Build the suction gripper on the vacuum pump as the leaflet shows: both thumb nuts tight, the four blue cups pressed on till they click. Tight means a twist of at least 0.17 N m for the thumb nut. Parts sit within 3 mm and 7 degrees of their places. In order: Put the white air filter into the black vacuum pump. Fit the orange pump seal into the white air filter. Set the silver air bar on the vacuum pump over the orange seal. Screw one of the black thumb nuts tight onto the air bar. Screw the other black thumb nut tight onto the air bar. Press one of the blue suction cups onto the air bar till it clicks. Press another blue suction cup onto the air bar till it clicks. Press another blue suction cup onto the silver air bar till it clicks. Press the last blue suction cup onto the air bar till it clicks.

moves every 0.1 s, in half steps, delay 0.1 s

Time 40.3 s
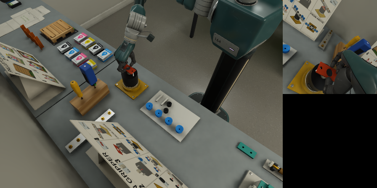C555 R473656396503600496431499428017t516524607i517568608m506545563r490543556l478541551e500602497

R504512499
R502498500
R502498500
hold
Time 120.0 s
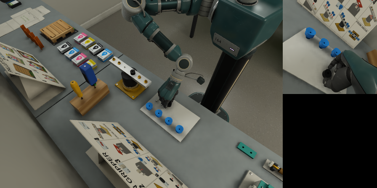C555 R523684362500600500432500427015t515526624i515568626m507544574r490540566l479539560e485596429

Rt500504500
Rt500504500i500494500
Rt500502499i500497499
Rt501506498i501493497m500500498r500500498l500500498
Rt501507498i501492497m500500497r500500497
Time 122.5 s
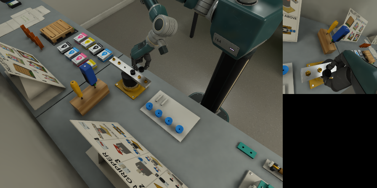C555 R488646389501600500400501497010t515529624i515563625m507545563r490542556l478541551e490578467

R422506559500534502500e510520550
R437510550502528502500
R459514533502520502500
R480512516500512500500
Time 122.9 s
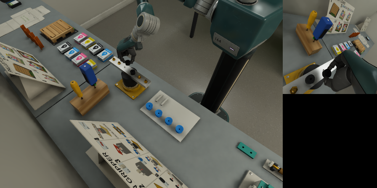C555 R472647401500600500402500520010t515529624i515563625m507545563r490542556l478542551e492582477

hold
hold
R504498501502500502500
hold
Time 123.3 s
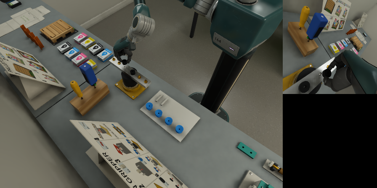C555 R469649403500600500403500525010t515529624i515563625m507545563r490542556l478541551e492583478

hold
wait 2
R502500496
R503502492
R501504490
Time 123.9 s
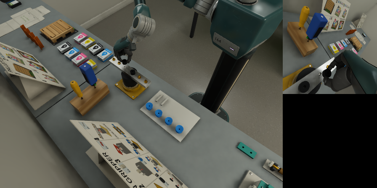C555 R469649404499600501403499525010t515529624i515563625m507545563r490542556l478542551e492583478

R501504490
R501504490
R501506490
R501508494
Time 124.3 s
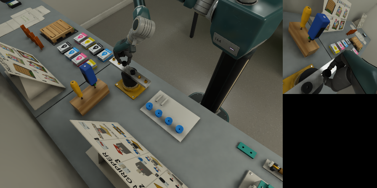C555 R469650402500600501403499525010t515529624i515563625m507545563r490542556l478542551e491583476

R501510496
R502510498
R504510501
R504510501
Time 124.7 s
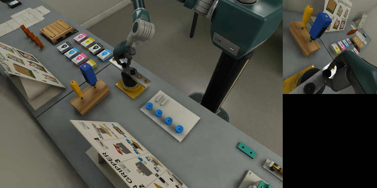C555 R468652401499600501403499525010t515529624i515563625m507545563r490542556l478541551e491583474

R502510500
R502506498
R502498498
hold
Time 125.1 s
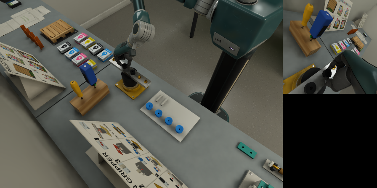C555 R469653401499600501403499525010t515529624i515563625m507545563r490542556l478541551e490584474

hold
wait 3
R502500498500504500500
R504500499500524500500t501512497i502488496
R504500499500548500500t501514497i502486496
